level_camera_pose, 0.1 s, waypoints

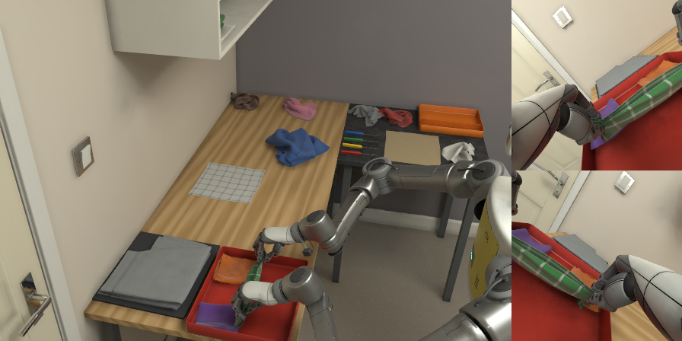R 24 1122 1269, -32 94 8, -91 -33 23, 0, tips 18 47 134, 26 59 137, 5 58 135, -11 51 132. L -31 1122 1050, -32 94 8, 91 33 -23, 0, tips 18 -45 134, 23 -59 137, 7 -57 135, -11 -49 129. Base. Camera 1195, 0 53 85, 100 0 0
R506780567468594508409467523000t500500500i500500500m500500500r500500500 L492781513468594508591533477000t500500500i500500500m500500500r500500500 B500500500

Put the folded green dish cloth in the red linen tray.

R510782566464593509410463523000t503529486i495476490m500492496 L496782512465593509590536477000t503475489i499520492m499507495 B500501500
